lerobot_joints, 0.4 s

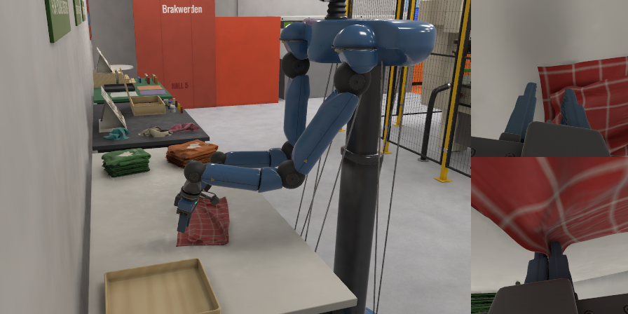R joints 11 -6 97 -10 -55 -163, 510 -336 26, 54 -26 -80, 43 90 0, 6. L joints -16 24 75 8 -86 -12, 601 33 80, 18 -20 -96, -49 -87 9, 32. Torso joints 736. Base. Camera 830 1440 800, -27 -91 -31, -96 29 0
{"right_j1.pos": 11.4, "right_j2.pos": -6.3, "right_j3.pos": 97.3, "right_j4.pos": -10.2, "right_j5.pos": -55.3, "right_j6.pos": -162.7, "right_grip.pos": 7, "left_j1.pos": -15.9, "left_j2.pos": 23.9, "left_j3.pos": 74.8, "left_j4.pos": 8.5, "left_j5.pos": -85.5, "left_j6.pos": -12.4, "left_grip.pos": 34, "t1.pos": 736.3, "forward.pos": 0.0, "left.pos": 0.0, "turn_left.pos": 0.0}

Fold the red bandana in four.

{"right_j1.pos": 11.8, "right_j2.pos": -6.2, "right_j3.pos": 97.0, "right_j4.pos": -9.2, "right_j5.pos": -54.8, "right_j6.pos": -164.3, "right_grip.pos": 8, "left_j1.pos": -13.6, "left_j2.pos": 23.7, "left_j3.pos": 75.8, "left_j4.pos": 9.6, "left_j5.pos": -87.7, "left_j6.pos": -15.2, "left_grip.pos": 31, "t1.pos": 736.3, "forward.pos": 0.0, "left.pos": 0.1, "turn_left.pos": 0.0}
